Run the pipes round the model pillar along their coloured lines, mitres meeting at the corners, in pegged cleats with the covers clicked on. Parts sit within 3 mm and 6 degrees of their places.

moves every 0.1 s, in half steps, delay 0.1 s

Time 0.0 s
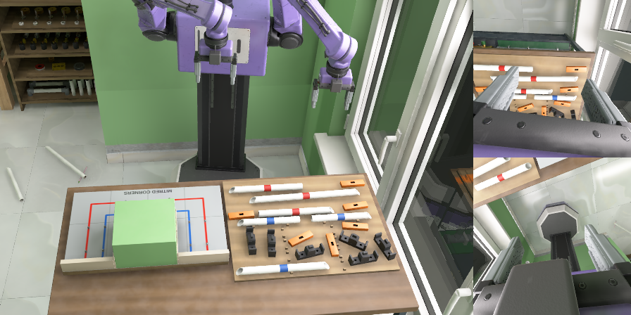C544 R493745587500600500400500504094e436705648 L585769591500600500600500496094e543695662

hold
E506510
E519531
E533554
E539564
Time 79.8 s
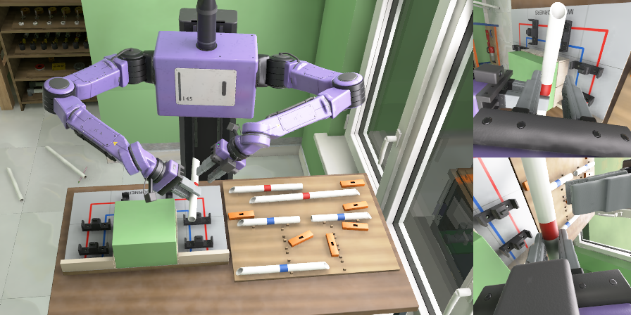C544 R477796514574568500568426501021e376750572 L490787528436577503577564496033e593740575

R321518477501494551500 L629538507495564469500
R311514474501494555500 L632560506492572465500
R307512474500494557500 L633572504488578464500
R305512474497494558500 L633574502484578464500e508520502
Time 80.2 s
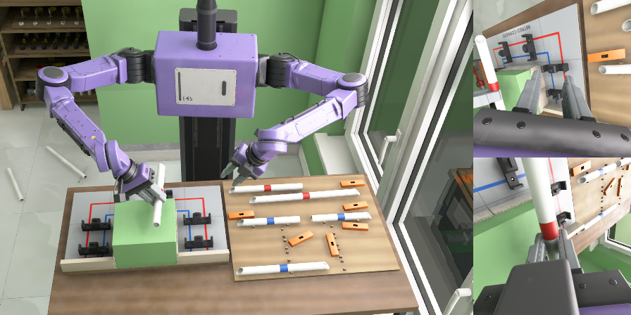C544 R448798510552585502585448504021e372744578 L510794529454587519579549465033e596742576

R305510474497494558500 L633576502478580466500
R307512474497494558500 L633576498475580469500
R314516473498494556500 L632576495472580470500
R333532475496494551500 L631576493469578472500
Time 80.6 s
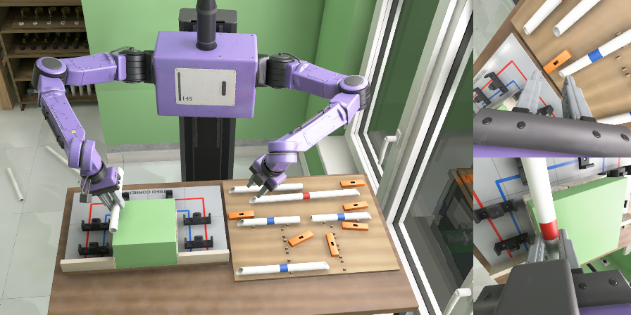C544 R418801506524597501597476508021e370739581 L531806529479595521563530428033e599746579

R362556480497494545500 L630576494467578476500e543538544
R401578485497496536500 L627574493465578480500e551550557
R442592491497498525500 L621572492466574484500
R476592495 L598570493472562489500
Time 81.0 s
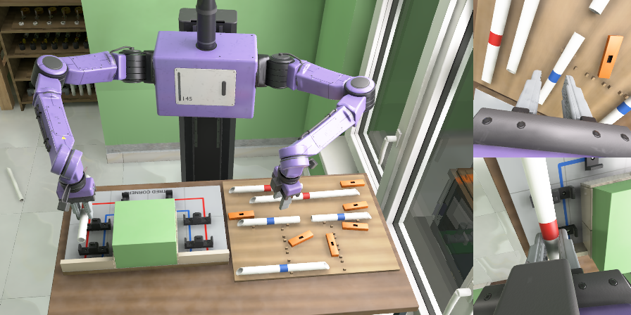C544 R399811503504600500599496510021e370740581 L551818528497600508529509405033e607753587

R498584499 L564566494481540493500
R506562501 L532552497489522495500
R506538501 L512532499
R504516500500500500500
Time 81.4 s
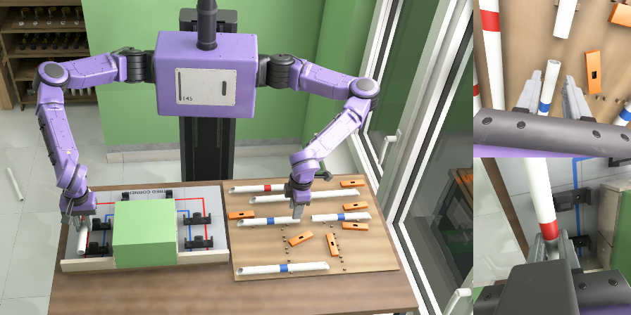C544 R399823503501600499599499510021e371744578 L559827527501600500511500401033e610757592

R502504501
hold
hold
R497512501 L500518500502500501500
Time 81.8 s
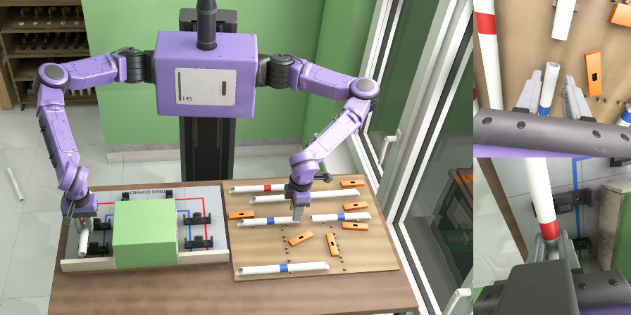C544 R400823503501600500599499510021e371744578 L559828527501600499511499401033e610757592

R497522501501500503500 L500536500
R497532501 L499550502501500503500
R498534499501498503500 L497550501501500503500
R498532499 L499536502
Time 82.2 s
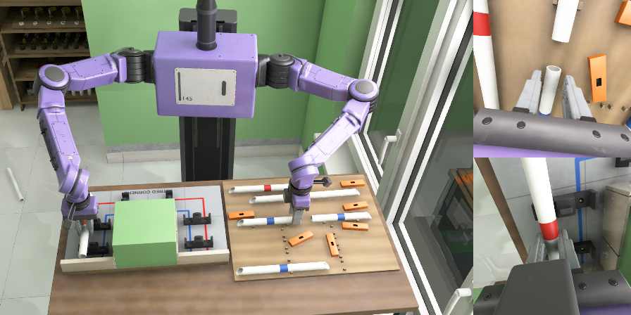C544 R399827503500600500599500510021e372745577 L559834527500600500511500401033e610759591

R498528499
R499522497
R501514494
L500500500
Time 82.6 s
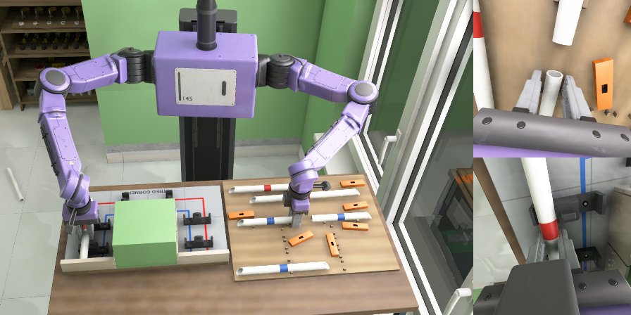C544 R399831502499600500599501511021e372747576 L559836527500600500511500401033e609759591

hold
hold
R500502500 L500500500500500500467
hold
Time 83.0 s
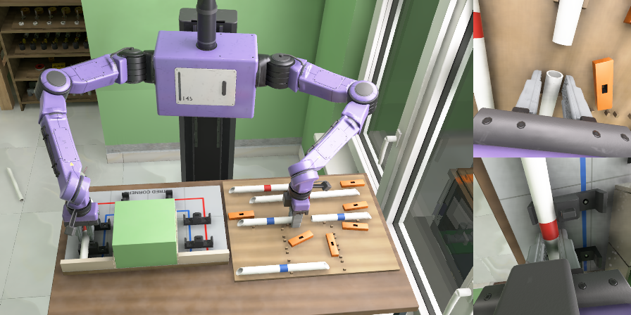C544 R399831502499600500599501511021e373747576 L559837527500600500511500401032e609759591

hold
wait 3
R500502500500500500510
hold
hold
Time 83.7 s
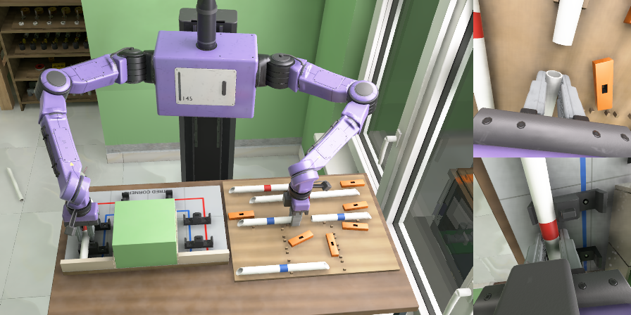C544 R399832502499600500599501511031e373747576 L559837527500600500511500401021e609759591

hold
R500486500 L498486499
R502460501 L495464497498504499500
R512424503500500496500 L471442491489516499500
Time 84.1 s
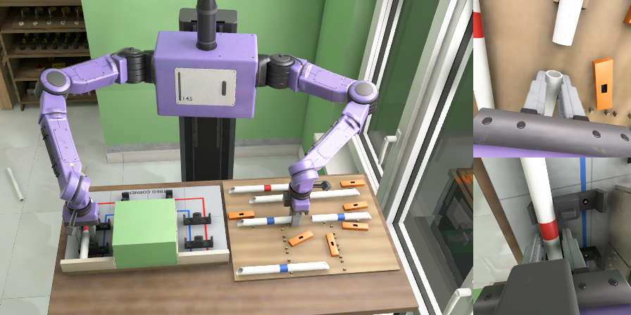C544 R399830502499600500599501511031e372746576 L559835527500600500510500401021e610759591

R529390509501498487500 L436428481476536500500e493488490
R559374521504494478500 L400424473464554501500e489490482
R593378532506490463500 L376424467458566505500
R626396543509486451503 L363424463454570509500
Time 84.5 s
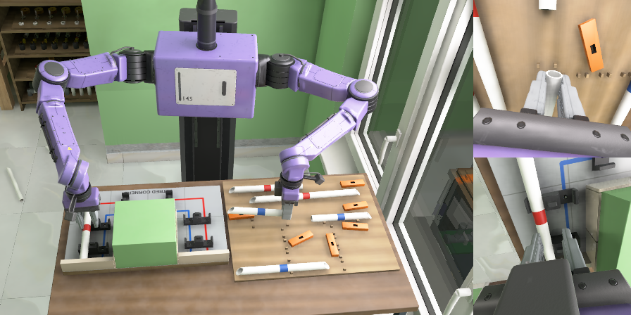C544 R407812504509600501599491513031e371741580 L546823523498599485486485402021e608757588

R650418552512484441500 L358422463454572514500
R664432556513482438500 L355422466453574520500e479500470
R668440560515482434500 L352420467456574524500e480502471
R672442562516482432500 L351420470460574530500e479508470
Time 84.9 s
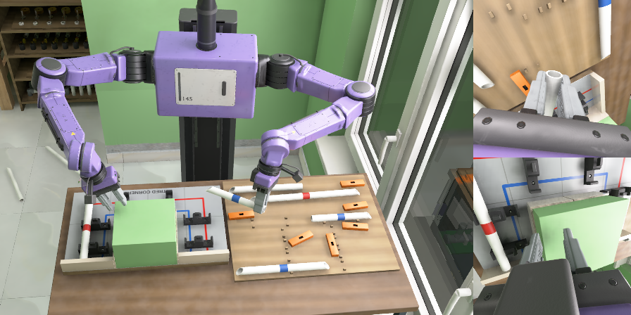C544 R431800512540591510589459520034e370741581 L523811518479592466453460422021e604755583

R672444562519482431500 L350420472463574533500e476514467
R667442562520482432500 L353420474465574537500
R662442560521484435500 L359422476469570539500
R641448552520486443500 L377430480474562537500
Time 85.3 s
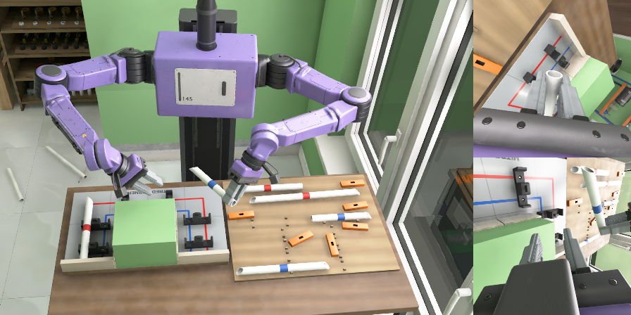C544 R455792521565573522570432523034e371745578 L503800514453580463437440450021e601757579

R612458543517488455500 L401444485481548531500
R575472528512492468500 L434462489490532522500
R543484516507496481500 L463478494494518513500
hold
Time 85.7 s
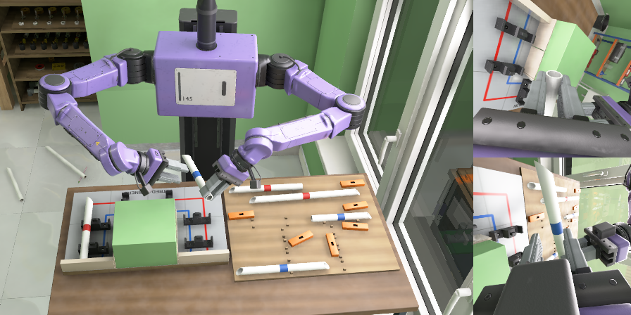C544 R473785528578553532549415520034e374750573 L487791512432567472438426474021e595759572

hold
hold
hold
R511508505
R522516510501500498500
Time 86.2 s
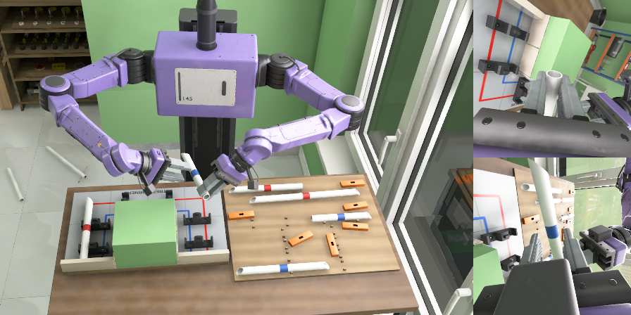C544 R474785528579552532548414519034e374751573 L486791511431567472438425476021e595760572

R535522514
R539524516500500496500
R540524514
R534522513500500496500
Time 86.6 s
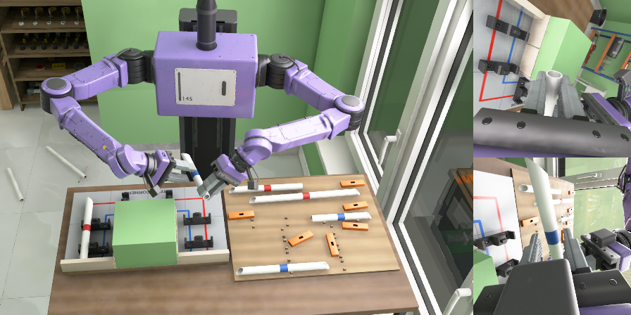C544 R479789530580551533547414519034e376753571 L486791511431567472438425475021e595760572

R523514508
hold
hold
R502500501500500500466
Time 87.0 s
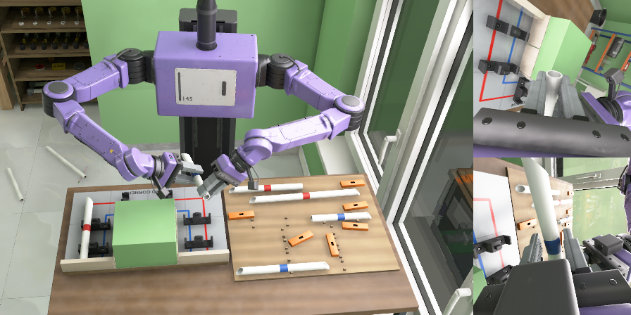C544 R482791531581549533546413519034e377754570 L486791511431567472438425475021e595760572

hold
hold
hold
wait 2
L499500502500500500512
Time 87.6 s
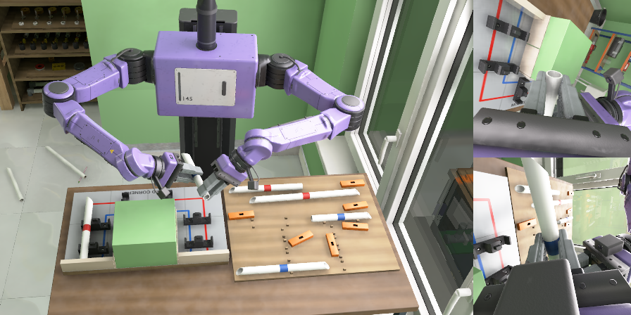C544 R482791531581549533546413519021e377754570 L486791511431567472438425475021e595760572

hold
hold
L500500500
R488508497 L509492504e506506505
R468522488499502502500 L527476513500502500500
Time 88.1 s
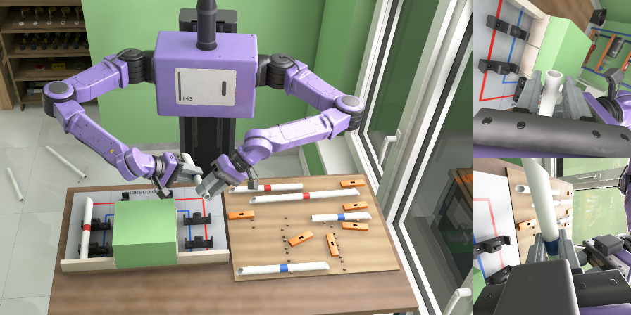C544 R482791531581549533546413519021e377754570 L486791512431567472438425475033e595760572

R433532473495504511500 L547472531503514495500
R393532459491510524500 L559484554505536485500
R360526446487514538500 L559510572507558475500
R339520439485518546500 L553534582506574468500
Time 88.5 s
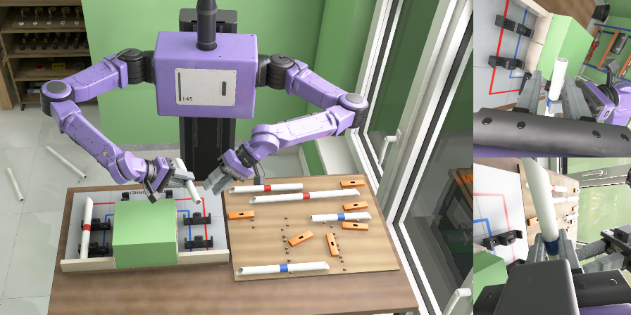C544 R471795527578556529552417520021e373753575 L493788517432570480433429481033e599759577

R327518435486520549500 L545550583503582464500e493506492
R324516434487520551500 L542560581500584462500e484506482
R321514435489520552500 L543564579495586463500e482506481
R321512435488520554500 L543564577491586463500e484502482
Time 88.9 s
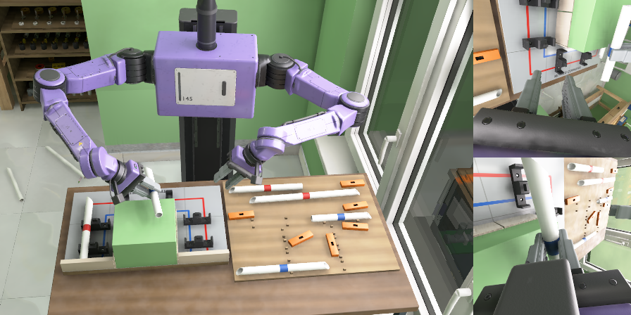C544 R444798517563576516573435519021e368747581 L501795530444582508419443513033e598760575

R326518437491520553500 L545564574486586463500e487502485
R335526441492518551500 L544564571481584465500
R368544452493516543500 L543564569478584468500
R414566467496510531500 L544562567474584470500
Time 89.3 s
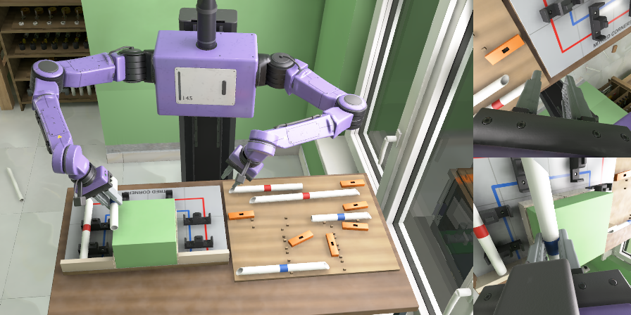C544 R417802507541591506590458513021e368743582 L508806541468592521425462554033e596760574

R462582482498506519500 L543560564472584474500
R494590493 L542560561469584477500e510522511
R512584499 L539560558467582480500
R517576501 L537558557467580485500
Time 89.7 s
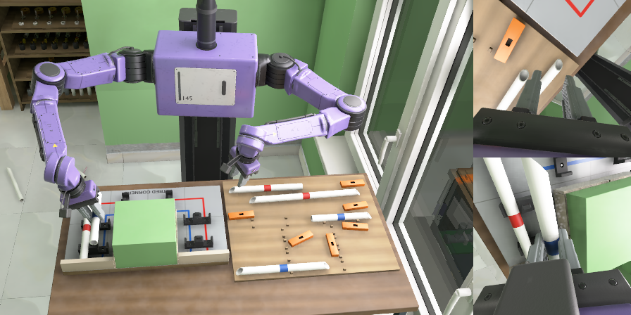C544 R410814504531595504594469510021e369746580 L515816551491598515454483587033e598763575

R514558502 L529558547472566489500
L520560533481546493500
L509552518488524497500
L503534508
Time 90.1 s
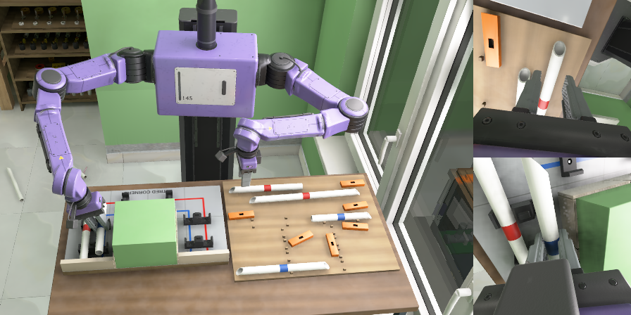C544 R412823504531595504594469510021e369749579 L519825559500600502487498599033e600768579

hold
R500500500
hold
hold
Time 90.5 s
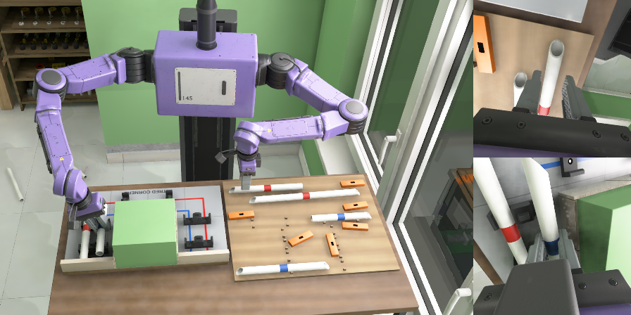C544 R412823504531595504594469510021e369749579 L519828559500600500489500599033e601769579

R500510500 L500516500
R500522500 L502534501502502501500e500524504
R499532502 L503546499
R499534502499500502500 L503546499
